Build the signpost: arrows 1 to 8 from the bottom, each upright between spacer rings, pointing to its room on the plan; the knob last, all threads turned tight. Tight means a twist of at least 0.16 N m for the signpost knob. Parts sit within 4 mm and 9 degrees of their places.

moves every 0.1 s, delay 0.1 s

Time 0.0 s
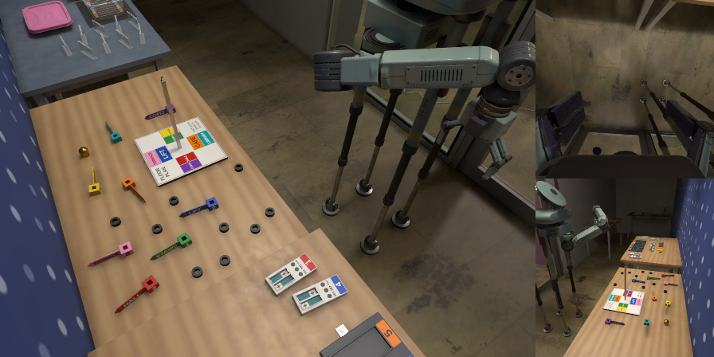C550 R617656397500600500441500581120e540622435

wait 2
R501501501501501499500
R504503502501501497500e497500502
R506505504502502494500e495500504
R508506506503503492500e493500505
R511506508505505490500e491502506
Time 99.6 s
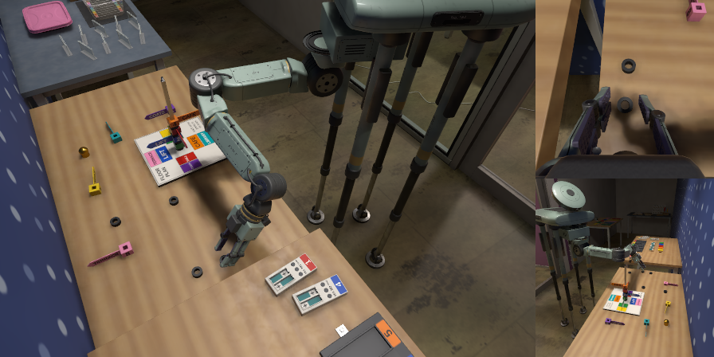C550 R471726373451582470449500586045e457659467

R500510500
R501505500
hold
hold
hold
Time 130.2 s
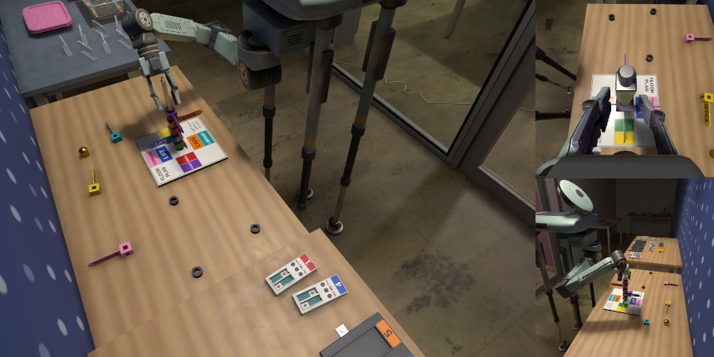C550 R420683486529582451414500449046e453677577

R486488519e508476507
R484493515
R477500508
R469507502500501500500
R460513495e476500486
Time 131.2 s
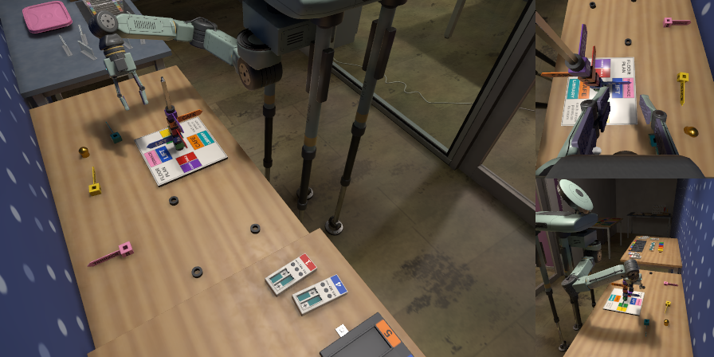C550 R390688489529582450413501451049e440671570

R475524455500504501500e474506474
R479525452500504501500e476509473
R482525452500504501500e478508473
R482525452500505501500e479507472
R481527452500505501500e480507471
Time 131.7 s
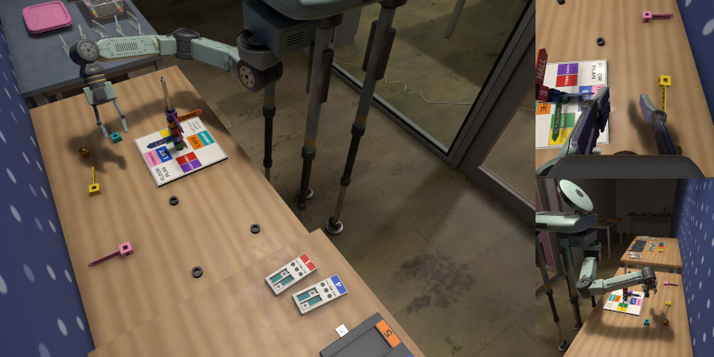C550 R377700467526582449410501456049e426674556

R479528455500505501500
R476529456500505501500
R475527461500505501500
R478525466499504500500e486507469
R481522474499503500500
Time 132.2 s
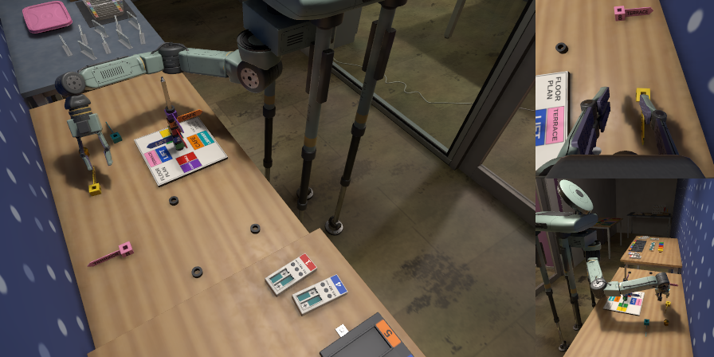C550 R365714445522582447407501463049e416678540

R486515482
R491511489500502501500
R496506494
R498503497
R500501498
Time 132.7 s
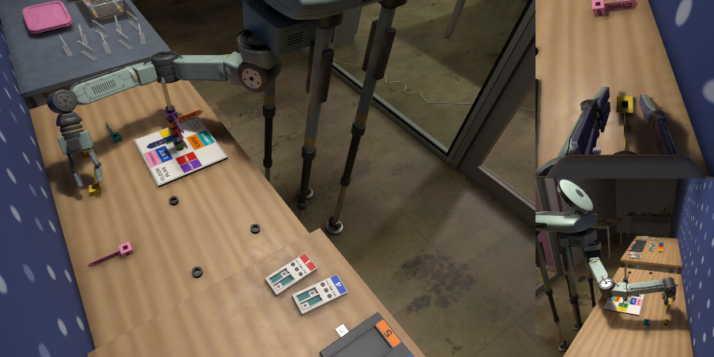C550 R359722437520582446406500466049e413681531

R500501500
hold
hold
hold
R500504501
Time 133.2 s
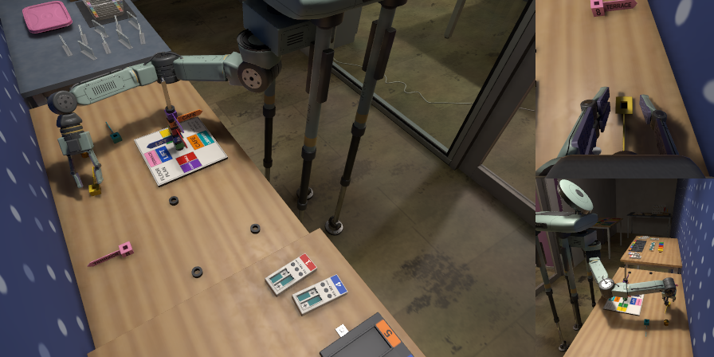C550 R359722437520582446406500466049e413681531

R501509502
R501516502
R500518501
R500514501
R500507500500500500475
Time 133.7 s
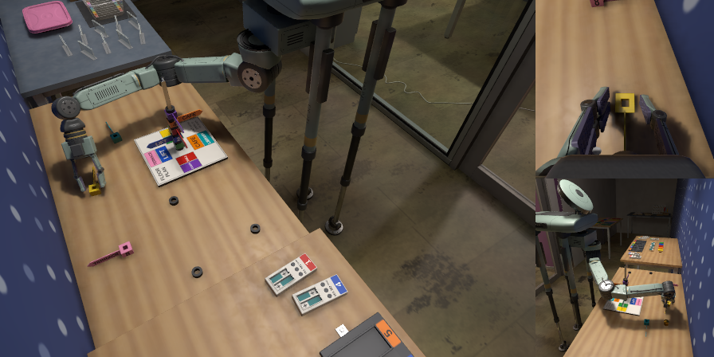C550 R359729437520582446406500466049e413684531

Re500498501
R500501500
hold
R500501500
hold
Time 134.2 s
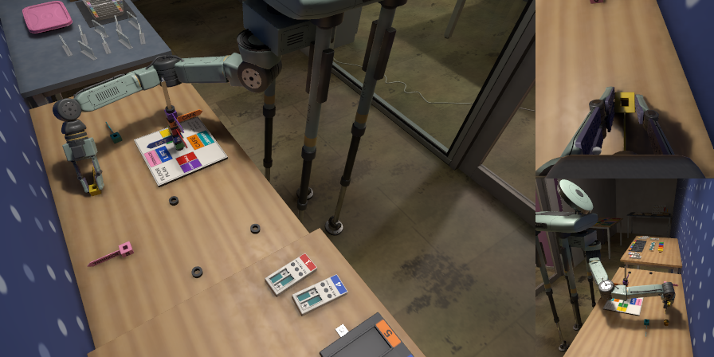C550 R359730438520582446406500466032e414684531

hold
hold
R500501500500500500490
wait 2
R500496500
R500489500
R501476501
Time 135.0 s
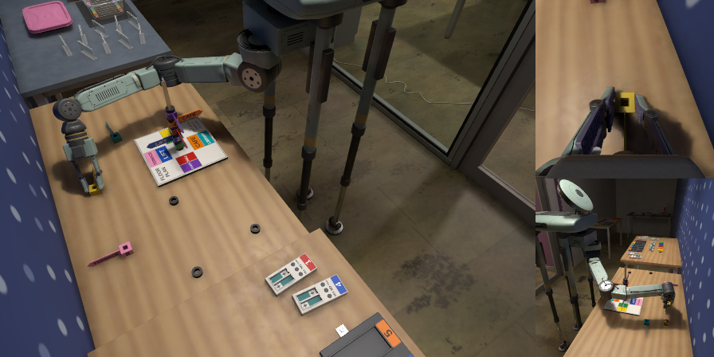C550 R359729438520582446406500466031e414684531

R504465503e499483507
R510456509e502480515
R517451515e505477522
R523451520
R526453523
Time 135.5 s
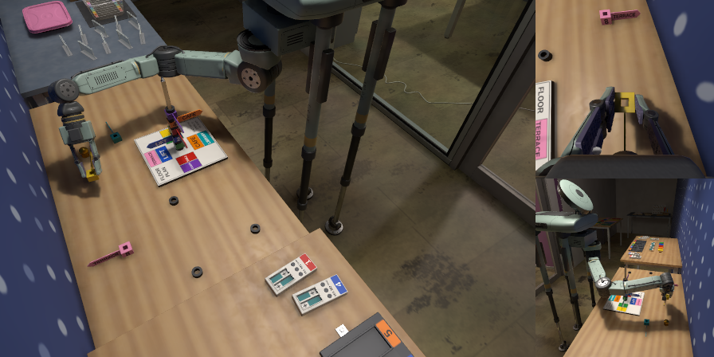C550 R364709442519582446406499466031e415674540

R528454526e513483528
R528454527500498499500e514481527
R527454525e513479523
R526451524
R525451523500498499500
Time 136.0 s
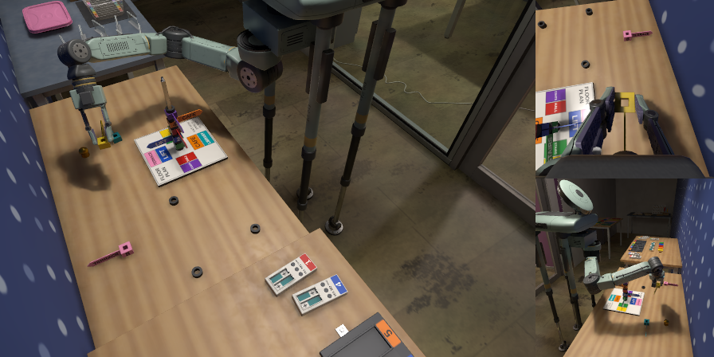C550 R376688453520582446406500465031e421667551

R525452522500497500500e510479513
R527454523500496500500e511479513
R531455525500495499500e514482516
R535459527499494499500e516484517
R537464528500494499500e518486518
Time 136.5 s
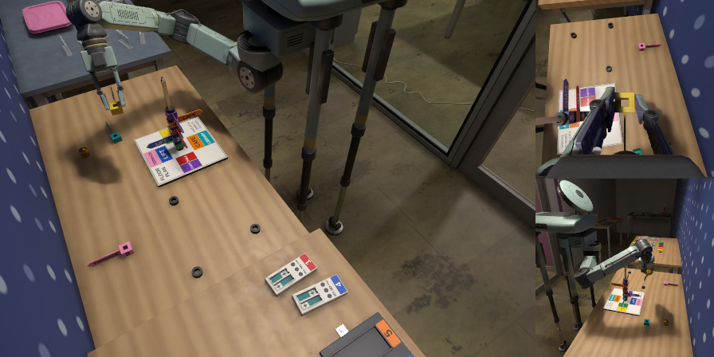C550 R391664465522582448408500461031e427657559

R540470529500494499500e519491518
R540474529500494499500e519494517
R537480526500494499500e519498517
R533486523500495499500e517502515
R523492516500496499500e512501510
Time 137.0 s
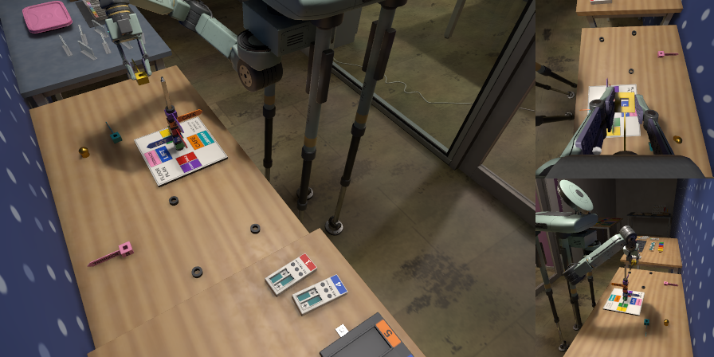C550 R410649479527582450412500452031e438652568

R516497510500497499500
R509499505
hold
R501500500
hold
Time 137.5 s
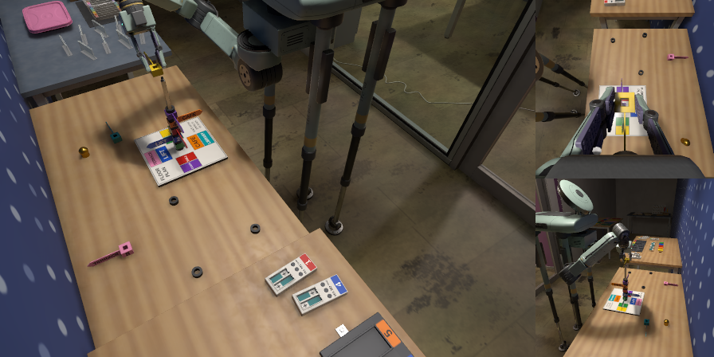C550 R418647484529582451414500449031e442653571

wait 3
R503502503
R505504505
R506508505
R505511504
R503512502
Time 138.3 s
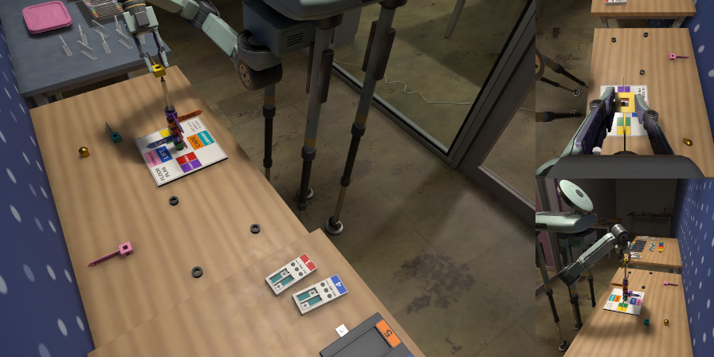C550 R420649485529582451414500449031e443655573

R501512501e504506503
R500512500
R500512500
R500513500
R500516500
